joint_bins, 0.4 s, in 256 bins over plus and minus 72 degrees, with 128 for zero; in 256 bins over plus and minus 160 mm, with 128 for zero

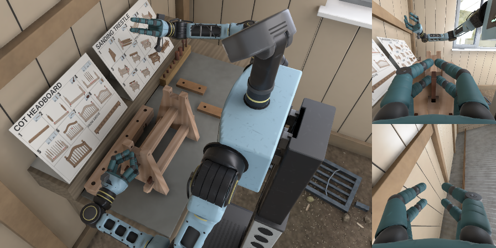R joints 42 64 -49 87 22 56 -8, 563 -240 494, 38 77 50, -92 26 30, 28, tips 19 -22 131, 19 22 131, -19 22 131, -19 -23 131. L joints 1 29 -3 91 128 -89 0, 400 146 270, -3 -99 16, -100 4 1, 0, tips 19 8 131, 19 -8 131, -19 -11 128, -19 10 128. Torso joints 815. Base. Camera -14 578 1201, 26 -55 -80, -91 -42 0

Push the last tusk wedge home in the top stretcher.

122 128 132 127 141 126 131 63 128 128 128 128 128 128 128 128 128 128 128 128 128 128 128 128 128 128 128 1 128 128 128 128 128 128 128 128 128 128 128 128 128 128 128 128
